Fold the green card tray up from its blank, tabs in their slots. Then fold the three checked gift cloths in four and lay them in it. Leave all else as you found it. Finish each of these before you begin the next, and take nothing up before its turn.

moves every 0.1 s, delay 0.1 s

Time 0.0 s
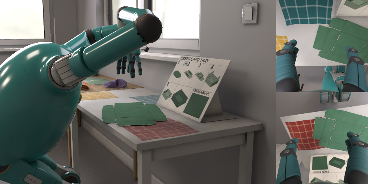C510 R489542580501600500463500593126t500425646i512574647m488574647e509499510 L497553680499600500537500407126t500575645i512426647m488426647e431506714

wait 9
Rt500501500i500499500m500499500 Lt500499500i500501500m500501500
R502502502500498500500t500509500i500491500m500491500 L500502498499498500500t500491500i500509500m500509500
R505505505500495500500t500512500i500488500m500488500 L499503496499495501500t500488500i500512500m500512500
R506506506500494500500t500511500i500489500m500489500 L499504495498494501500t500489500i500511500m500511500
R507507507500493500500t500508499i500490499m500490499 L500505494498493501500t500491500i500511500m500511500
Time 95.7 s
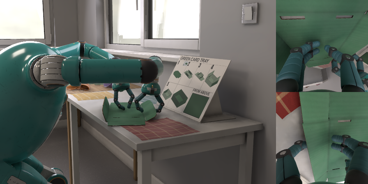C510 R513592615488599499401488492045t500468630i512531631m488530631e508537543 L485592637522587455598480508011t500515645i512487646m488486647e419522713

R494491500
R493491500500500498500
R492492500500500498500
R491493499500500498500
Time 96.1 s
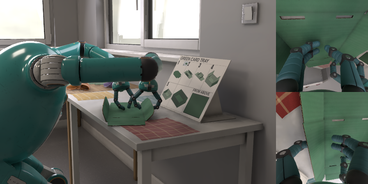C510 R510589615490600500401490492046t500467630i512531631m488530631e509535542 L485592637522587455598480508011t500515645i512487646m488486647e419522713

R490494499500500498500
R489495500500500498500t500503498
R488496500500499498500t500504498e500492500
R488498499500499497500t500505498e500492500
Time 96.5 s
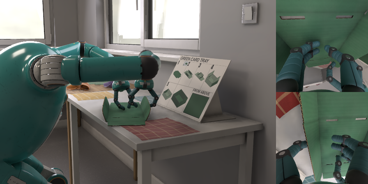C510 R506586615493600500401493493048t500465630i512531631m488530631e509534541 L485592636522587455598480508011t500515645i512487646m488486647e419522713

R488500499500500497500t500506498e500496500
R488501499500500497500t500506498e500498501
R487503499500500497500t500506498
R488504499500500497500
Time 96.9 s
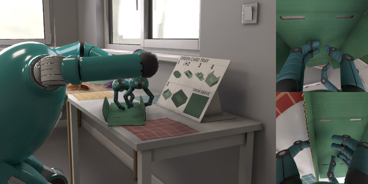C510 R501586615498600500400498492046t500467630i512531631m488530631e509532541 L485592636522587455598480508011t500515645i512487645m488486647e419523713

R490504500500500498500t500505498
R491505500500500498500
R491506499500500497500t500506498
R492506499
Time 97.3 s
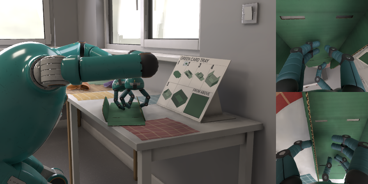C510 R497587614503600501400503493046t500468629i512531631m488530631e509532541 L485592636522587455598480508011t500515645i512487646m488486647e419523713

R493507500500500498500
R494507500500500498500
R495507500t500505499
R496505500499499500500
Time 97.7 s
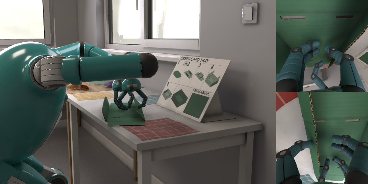C510 R495589614507600501400507493044t500469629i512531631m488530631e509532541 L485592636522587455598480508011t500515645i512487646m488486647e419523713

hold
Rt500503500
R499503500500500500500
hold
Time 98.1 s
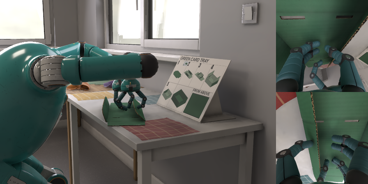C510 R495589614507600501401507492044t500470629i512531631m488530631e509532542 L485592636522587455598480508011t500515645i512487646m488486647e419523713

hold
Rt500503500
hold
Rt500502500
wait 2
R498504500t500502501
R497506500t500501501
R496508499499499502500
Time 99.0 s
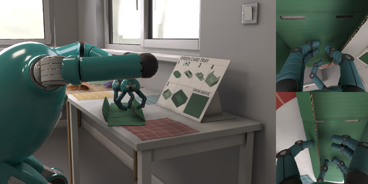C510 R494589614508600501401508493044t500469629i512531631m488530631e509532542 L485592636522587455598480508011t500515645i512487646m488486647e419523713

R495509499
R502500501500500500500
R503500500500500501500
hold
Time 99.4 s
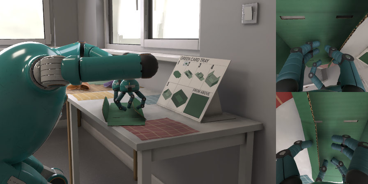C510 R494589614508600501401508492046t500468630i512531631m488530631e509532542 L485592636522587455598480508011t500515645i512487646m488486647e419523713

R500504500499500501500
hold
hold
R500503499499500503500
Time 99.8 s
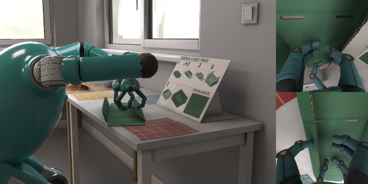C510 R494589614508600501401508492045t500469630i512531631m488530631e509532542 L485592636522587455598480508011t500515645i512487646m488486647e419523713

R501503499498500504500
R504503500
R506501500499499502500t500501501
R509499500500499503500
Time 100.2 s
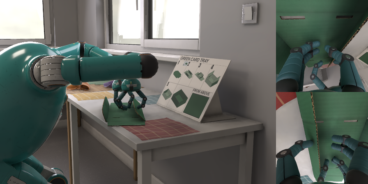C510 R495589614505600500400505492044t500469630i512531631m488530631e509532542 L485592636522587455598480508011t500515645i512487646m488486647e419523713

R512497501500500503500t500500501
R514497501499500503500
R514497502499500503500
R514499502
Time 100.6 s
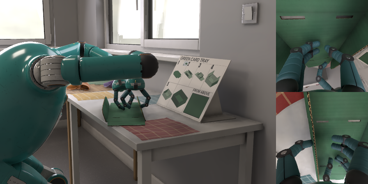C510 R499587614501600500400501492044t500469631i512531631m488530631e509532541 L485592636522587455598480508011t500515645i512487646m488486647e419523713

R513501501500500501500t500499500
R512501501500500501500
R511502502
R510503502t500500499
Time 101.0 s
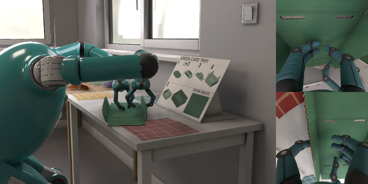C510 R504586614498600499400498492045t500468631i512531631m488530631e509533541 L485592636522587455598480508011t500515645i512487646m488486647e419523713

R509503501
hold
hold
Li500470507
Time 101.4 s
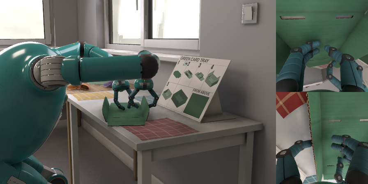C510 R507587615498600499400498492045t500468630i512531631m488530631e509533541 L485592636522587455598480508011t500515645i512487646m488486647e419523713

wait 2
R500501500 L498509500
R499501500 L498505500
R498500500 L498504500500500502500
R496500500 L497504500499500503500i500477505
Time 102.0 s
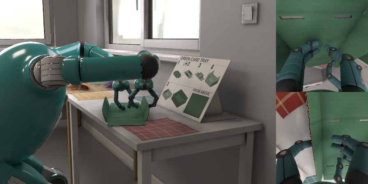C510 R507587615498600499400498492045t500468630i512531631m488530631e509533541 L485591637522587455598480508013t500515645i512484648m488486647e419523713

R496500500 L498506502499500505500i500482503
R496501500 L497507503499500506500i500485502
R496500500 L497507505500500506500i500487502
R495500500 L497507507500501506500i500488502
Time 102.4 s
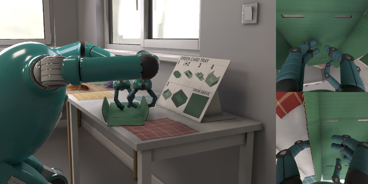C510 R506587615498600499400498492045t500468630i512531631m488530631e509533541 L485591637517587454599485509016t500515645i512478650m488486647e420523712

R496500500 L497507508500501506500i500491501
R496501500 L497507510500500506500i500493501
R496501500 L497507511500500506500i500495501
R496501500 L497506511500501505500i500497501
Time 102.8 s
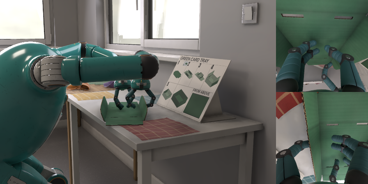C510 R504587614498600499400498492045t500468630i512531631m488530631e509533541 L484591639510588453599494508016t500515645i512477649m488486647e420523712

R497500500 L497506510500501504500i500499500
R498500501 L497506509500500504500i500501500
R499500501 L498506506i500502500
Li500502500
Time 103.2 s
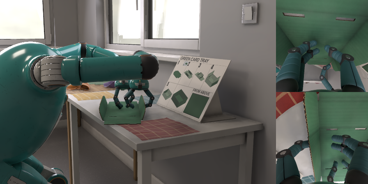C510 R502587614498600499400498492045t500468630i512531631m488530631e509533541 L482592643503588453600500508016t500515645i512479648m488486647e420524713

Li500503500
R500501500t500500499 Li500504499
Li500506499
L500508502i500506499
L501509502i500507499
Rt500501500 L501510502i500507499
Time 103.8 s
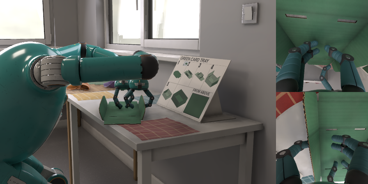C510 R502587614498600499400498492046t500468629i512531631m488530631e509533541 L482592643503588453600501508014t500515645i512482647m488486647e420524713

L502511502i500508499
Li500508499
L502511503i500509499
Rt500501500
L502512503i500510499
hold
Rt500501500 L503511503i500511499
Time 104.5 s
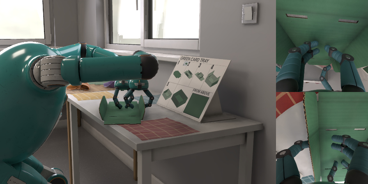C510 R502587614499600499400498492045t500468629i512531631m488530631e509533541 L482592643502588453600502508014t500515645i512483646m488486647e420524713

Li500511499
Li500512499
hold
Li500513499
Rt500499502i500503503m500504503
R501500498t500494510i500512514m500512514 Li500514498
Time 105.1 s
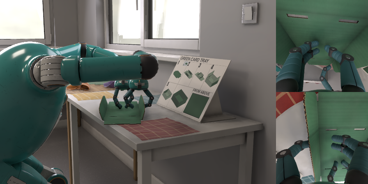C510 R502587614499600499400498492045t500468630i512531631m488530631e509533541 L481592643502588453600502508013t500515645i512483647m488486647e420524712

R500499495500501500500t500480517i500515515m500516515
R500498492500502499500t500484514i500512511m500512511
R501498491t500490506i500507504m500507504e501495489 L503511502
R501498490500502500500e500493490
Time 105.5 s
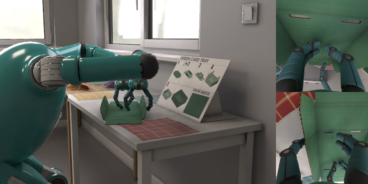C510 R501586612500600500400500493078t500452646i512546646m488546646e509533539 L482592643502588453600502508009t500515645i512492645m488486647e420524713

R500498489500502500500m500501501e500495489 L502510501i500503500
R499498488t500500499e500497488 Li500498502
R499499487e501501486 L500510501i500494503
R500498487e500498488 L500511502i500491505
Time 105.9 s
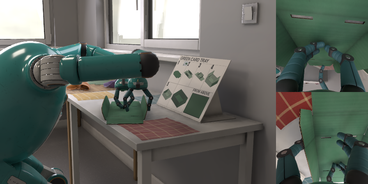C510 R501585606500600500400500495080t500451645i512548646m488548647e509531534 L482593643503588453600501508005t500515645i512499642m488486647e421524712

R499499487e500499486 L500511502i500488506
R499498488 Li500486507
R499499489 L500512502i500483508
R500499490500500500500 Li500481508
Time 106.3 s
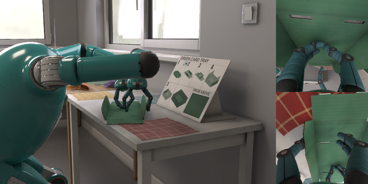C510 R500584601500600500400500495080t500451645i512548646m488548647e509530528 L482593643504588453600500508006t500515645i512498642m488486647e420525713

R500500490 Li500479509
R500500492 Li500477509
R500500494 Li500475509
R500500496 Li500473510
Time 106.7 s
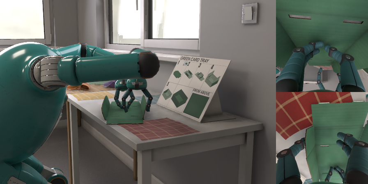C510 R500584597500600500400500495080t500451645i512548646m488548647e509530523 L483593643504588453600499508007t500515645i512496642m488486647e420525713

Li500471510
Li500469510
L497513501i500468510
Li500466510
R498500500 Li500464510
R494499499 Li500463509
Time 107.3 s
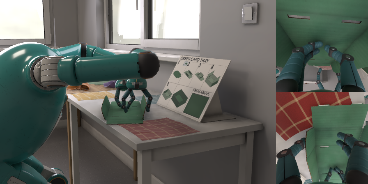C510 R500584596500600500400500495080t500451645i512548646m488548647e509530522 L483593644505588453600499508008t500515645i512494643m488486647e420525713

R491499499 Li500462509
R490500499 Li500461508
R489500500 L495513500i500461508
R489499500 Li500460508
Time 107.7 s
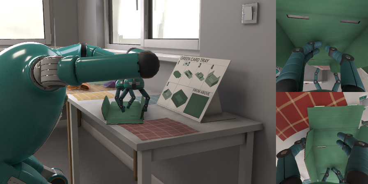C510 R496584595500600500400500495080t500450645i512548646m488548647e509530522 L484593644505588453600499508009t500515645i512492644m488486647e420525713

R487499501 Li500460508
R486500503 Li500459507
R486500505
R486500507t500502501 Li500459507
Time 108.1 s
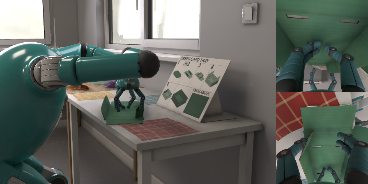C510 R491583596500600500400500495081t500450645i512548646m488548647e509530524 L484593644505588453600499508009t500515645i512491644m488486647e421525713

R487500508 Li500459507
R488501510
R490501512t500502500 L493514500
R492500514e500496515
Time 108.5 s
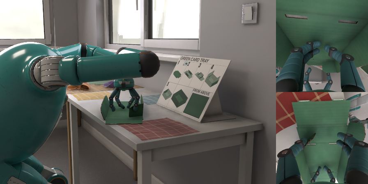C510 R485583599500600500400500495080t500451646i512548646m488548647e509530529 L484593644505588453600499508010t500515645i512489645m488486647e421525713

R494500515 Li500459506
R496500516
R498501516t500501499 Li500459506
R500501515
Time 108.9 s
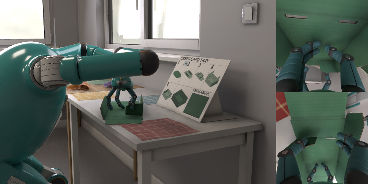C510 R482583605500600500400500495079t500452646i512548646m488548647e509529536 L484593644505588453600499508010t500515645i512489645m488486647e421525712

R502500514t500500499
R503500513
R503501512t500499500
R504501511
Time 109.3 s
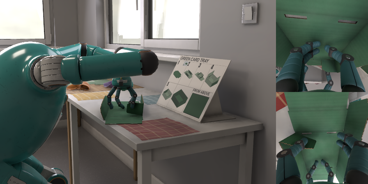C510 R483583611500600500400500495079t500452645i512548646m488548647e509529541 L484593644505588453600499508011t500515645i512488644m488486647e421525712

R505500509
R505500507
Rt500499501
R500501502
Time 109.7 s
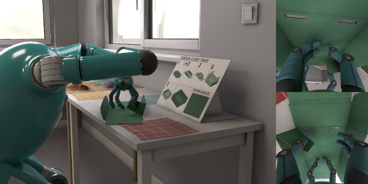C510 R485583614500600500400500495079t500451645i512548646m488548647e508530544 L484593644505588453600499508011t500515645i512488644m488486647e421525712

hold
hold
hold
R500500495
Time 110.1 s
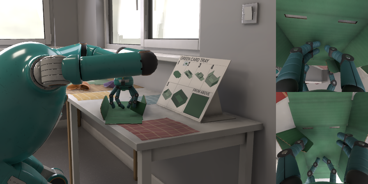C510 R485583615500600500400500495080t500451646i512548646m488548647e508530545 L484593644505588453600499508011t500515645i512488644m488486647e421525712

R500500490
R500500486500501500500
R500499485
R500498482t500500499
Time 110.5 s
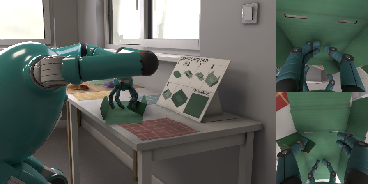C510 R484583610500600500400500496080t500451646i512548646m488548647e509530541 L484593644505588453600499508011t500515645i512488645m488486647e421525712

R501497480 Li500460506
R501495479
R500492479
R496490482
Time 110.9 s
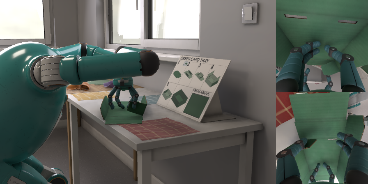C510 R484581601500600500400500496080t500451645i512548646m488548647e509529532 L484593644505588453600499508011t500515645i512488644m488486647e421525712

R491489486e499489487
R486488488
R483488489
R479493492499501501500
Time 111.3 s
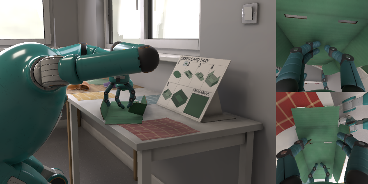C510 R480576595500600500400500496080t500451645i512548646m488548647e508525527 L484593644505588453600499508011t500515645i512488644m488486647e421525713

R477499496 Li500461507
R479503499
R484505500
R490509501
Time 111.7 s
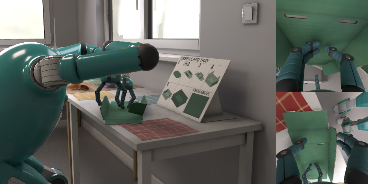C510 R471576593500600500400500497080t500451645i512548646m488548647e508524529 L484593644505588453600499508011t500515645i512488644m488486647e420525713

R494513502
R497515502
R499515501
R500510500 Li500462507
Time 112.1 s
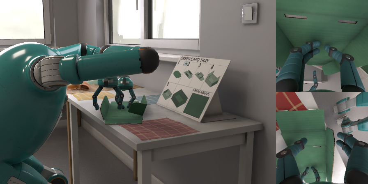C510 R468582593500600500400500497080t500451645i512548646m488548647e509526531 L484593644505588453600499508011t500515645i512488644m488486647e420525713

hold
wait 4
R500499501
hold
hold
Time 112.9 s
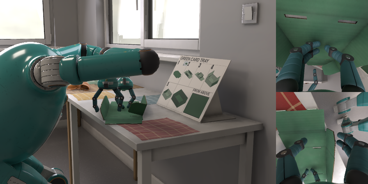C510 R468583593500600500400500497080t500451645i512548646m488548647e509528531 L484593644505588453600499508011t500515645i512488644m488486647e420525713

hold
R503501499 Li500463507
R507501498
R510501497
R511501497
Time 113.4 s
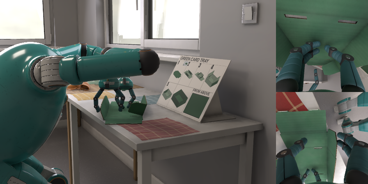C510 R470583593500600500400500497080t500451645i512548646m488548647e509528530 L484593644505588453600499508011t500515645i512488644m488486647e420525713

R511501499500499500500
R512501501
R513500503
R514500505500500499500
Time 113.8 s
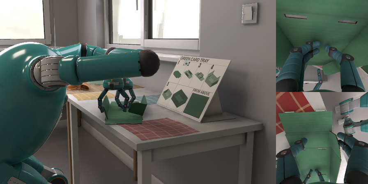C510 R475583592500600500400500496081t500451645i512548646m488549647e509529526 L484593644505588453600499508011t500515645i512488644m488486647e420525713

R515501506m500498500e500497497
R514501506
R514500508m500497500 Li500464507
R512501510
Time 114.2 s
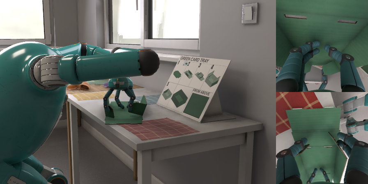C510 R481583594500600500400500496081t500451645i512548646m488549647e509528526 L484593644505588453600499508011t500515645i512488645m488486647e420524712

R511501513
R508501515m500497500
R506500516
R504500516 Li500465507
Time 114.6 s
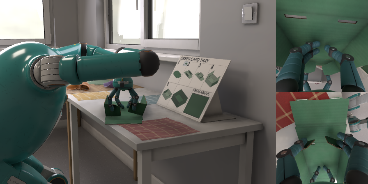C510 R485583600500600500400500496080t500451645i512548646m488548646e509529529 L484593644505588453600499508011t500515645i512488645m488486647e421524712

R501500515m500498500
R499501515
R498501514m500499500
R497501513 Li500466507
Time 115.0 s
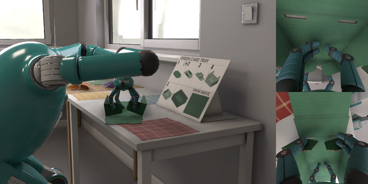C510 R485583606500600500400500496079t500451645i512548646m488547646e509529535 L484593644505588453600499508011t500515645i512488645m488486647e421524712

R496500512
R495500511t500500501m500501500
R495500509
R496501507
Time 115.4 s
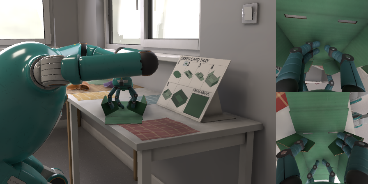C510 R483583611500600500400500496079t500451645i512548646m488546646e509530541 L484593644505588453600499508011t500515645i512488645m488486647e421524712

hold
R500500502m500501500 Li500467508
hold
R500500501
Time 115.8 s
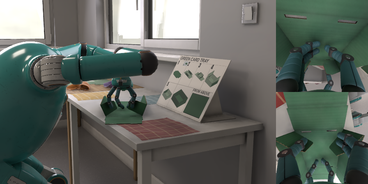C510 R482583612500600500400500496080t500451646i512548646m488547646e508530543 L484593644505588453600499508011t500515645i512488645m488486647e421524712

Rm500502500
Li500467507
R501501499t500504500i500495499m500496499
R502500489t500510492i500487488m500488489 L494513500
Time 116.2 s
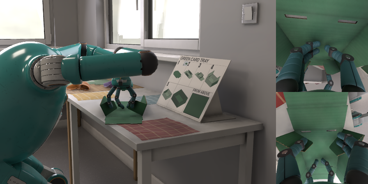C510 R482583612500600500400500496080t500451646i512548646m488548647e508530543 L484592644504588453600499508011t500515645i512488645m488486647e420524712

R503500479500501500500t500511489m500488488
R504499475500503501500t500509488i500488486m500488486e502496472
R504499476500505501500t500511489i500489493m500489492 Li500466507
R504497479500509500500i500489496m500489496
